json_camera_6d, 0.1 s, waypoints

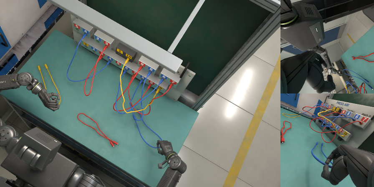R 98 297 1648, -38 19 90, -12 -98 15, 0, tips 15 30 91, 16 44 92, 6 38 53, -8 36 47, -18 35 43. L -404 45 1505, 85 12 51, -9 -93 36, 14, tips 14 -21 90, 14 -58 92, 5 -37 62, -8 -34 55, -18 -33 50. Base. Camera 1710, 13 -37 -92
{"right": {"position": [0.098, 0.297, 1.648], "rotation": [-0.916, 0.049, -0.399, -0.119, -0.981, 0.152], "gripper": 0.000, "thumb": [0.015, 0.030, 0.091], "index": [0.016, 0.044, 0.092], "middle": [0.006, 0.038, 0.053], "ring": [-0.008, 0.036, 0.047], "little": [-0.018, 0.035, 0.043]}, "left": {"position": [-0.404, 0.045, 1.505], "rotation": [-0.519, 0.352, 0.779, -0.086, -0.928, 0.363], "gripper": 0.014, "thumb": [0.014, -0.021, 0.090], "index": [0.014, -0.058, 0.092], "middle": [0.005, -0.037, 0.062], "ring": [-0.008, -0.034, 0.055], "little": [-0.018, -0.033, 0.050]}, "base": [0.000, 0.000, 0.000]}

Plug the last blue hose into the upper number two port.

{"right": {"position": [0.076, 0.272, 1.550], "rotation": [-0.835, 0.296, -0.465, -0.268, -0.955, -0.128], "gripper": 0.000, "thumb": [0.017, 0.045, 0.082], "index": [0.019, 0.029, 0.081], "middle": [0.006, 0.038, 0.053], "ring": [-0.008, 0.036, 0.047], "little": [-0.018, 0.034, 0.043]}, "left": {"position": [-0.403, 0.044, 1.505], "rotation": [-0.519, 0.343, 0.783, -0.083, -0.932, 0.353], "gripper": 0.014, "thumb": [0.014, -0.021, 0.090], "index": [0.014, -0.057, 0.092], "middle": [0.005, -0.037, 0.062], "ring": [-0.008, -0.034, 0.056], "little": [-0.017, -0.033, 0.049]}, "base": [0.000, 0.000, 0.000]}
